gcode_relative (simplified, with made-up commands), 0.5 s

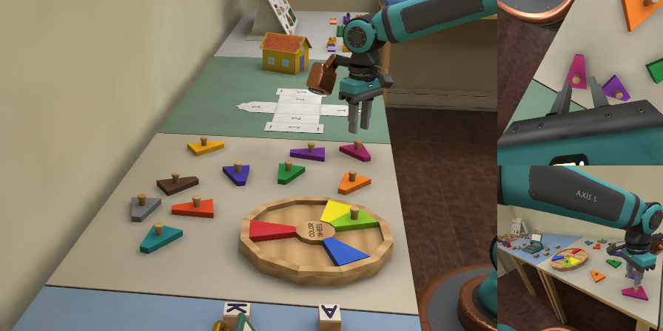R 480 -86 79, 0 1 -100, 40 92 1, 34. Camera 117 1372 632, 37 -83 -41, -91 -41 0

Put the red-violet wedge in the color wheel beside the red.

G91 G1 X0.1 Y-3.1 Z-14.1 A0.1 B0.1 C-0.1 S33.9
